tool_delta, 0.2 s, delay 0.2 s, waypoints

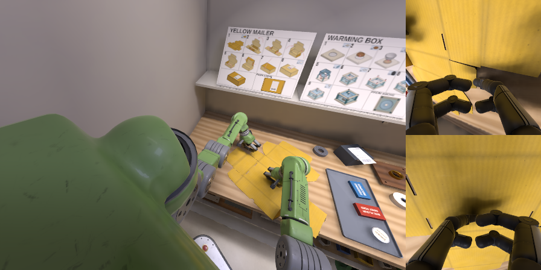R 399 722 332, 11 97 20, -66 -8 75, 0, tips -1 0 147, 18 11 108, -18 11 108, -18 -11 108. L 327 718 546, 47 86 -21, -54 47 70, 2, tips 0 7 149, 18 -11 108, -18 -11 108, -18 11 108. Base. Head 54 46. Camera 740, 0 72 69, 100 0 0

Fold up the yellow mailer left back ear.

R508496517501503500508t504486507i500501501m500500500r500500500 L493478485501500500498t501491496i500500500m500500500r500500501 B500500500
